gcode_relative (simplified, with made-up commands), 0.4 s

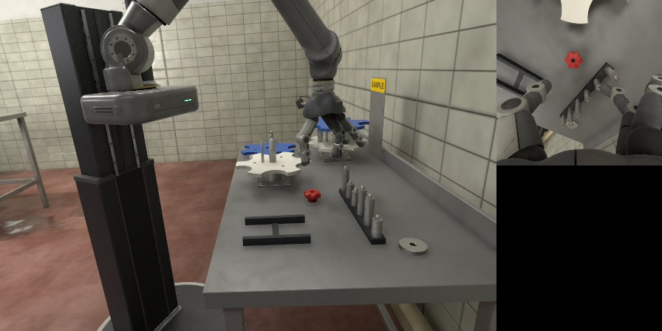R 535 217 153, 0 0 -100, 50 86 0, 90, tips 0 -64 176, 30 123 159, 0 50 178, -30 125 157. Base. Camera 775 -623 401, -48 82 -30, 87 48 -7

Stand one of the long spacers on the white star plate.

G91 G1 X86.7 Y-49.4 Z-11.0 A-0.1 B0.1 C1.4 S60.2
M100 (thumb) 0.0 10.4 0.0
M100 (middle) 0.0 -10.7 0.0
